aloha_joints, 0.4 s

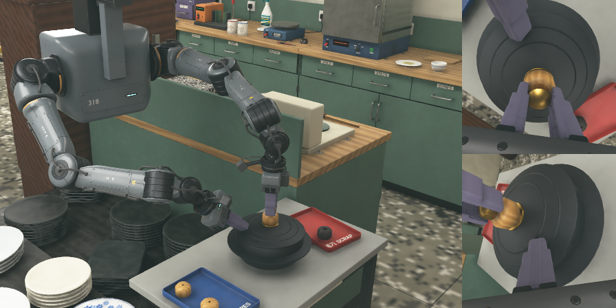R joints 49 5 -39 60 -58 -21 -103, 635 98 125, 28 72 -63, 50 -67 -55, 0. L joints 94 3 -118 29 -80 26 160, 664 178 167, -1 0 -100, -67 75 1, 29. Torso joints 406. Base. Camera 1699 -789 921, -72 57 -39, 62 79 1
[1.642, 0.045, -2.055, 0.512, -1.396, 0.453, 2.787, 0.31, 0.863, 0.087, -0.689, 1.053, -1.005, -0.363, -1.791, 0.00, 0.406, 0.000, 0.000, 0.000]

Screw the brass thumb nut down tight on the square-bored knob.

[1.694, 0.081, -2.174, 0.666, -1.286, 0.535, 2.217, 0.00, 0.856, 0.085, -0.699, 1.040, -0.992, -0.367, -1.802, 0.01, 0.409, 0.000, 0.000, 0.000]
